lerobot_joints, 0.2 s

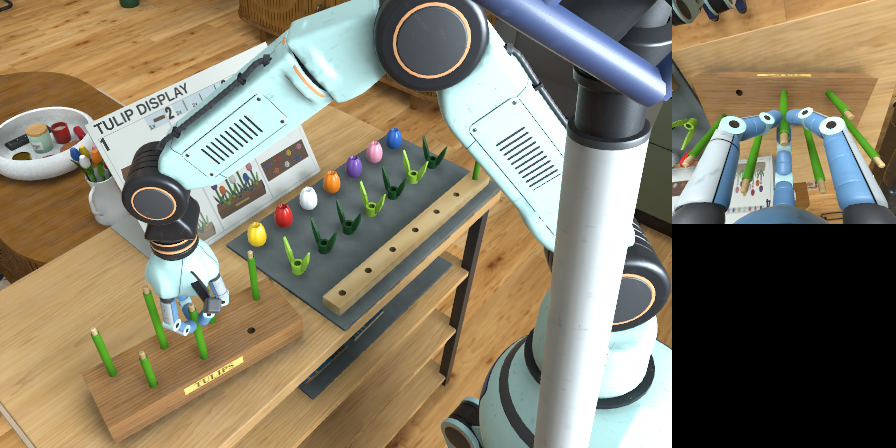R joints -38 26 96 -9 51 -4, 392 315 146, 1 0 -100, 68 74 0, 6, tips 0 -11 145, 10 6 146, -9 5 145. Torso joints 216. Base. Camera -118 590 833, 48 -55 -68, -76 -65 0
{"j1.pos": -38.1, "j2.pos": 25.9, "j3.pos": 95.7, "j4.pos": -8.5, "j5.pos": 50.6, "j6.pos": -4.5, "grip.pos": 4, "thumb_x.pos": 0.0, "thumb_y.pos": -10.9, "thumb_z.pos": 145.4, "index_x.pos": 9.8, "index_y.pos": 5.5, "index_z.pos": 145.8, "middle_x.pos": -9.5, "middle_y.pos": 5.3, "middle_z.pos": 145.5, "t1.pos": 215.8, "forward.pos": 0.0, "left.pos": 0.0, "turn_left.pos": 0.0}

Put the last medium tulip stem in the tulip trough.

{"j1.pos": -38.0, "j2.pos": 26.2, "j3.pos": 97.4, "j4.pos": -8.8, "j5.pos": 47.7, "j6.pos": -4.2, "grip.pos": 0, "thumb_x.pos": 0.0, "thumb_y.pos": 1.0, "thumb_z.pos": 139.0, "index_x.pos": -7.0, "index_y.pos": -3.4, "index_z.pos": 134.9, "middle_x.pos": 6.7, "middle_y.pos": -3.4, "middle_z.pos": 135.3, "t1.pos": 215.8, "forward.pos": -0.1, "left.pos": -0.2, "turn_left.pos": 0.0}
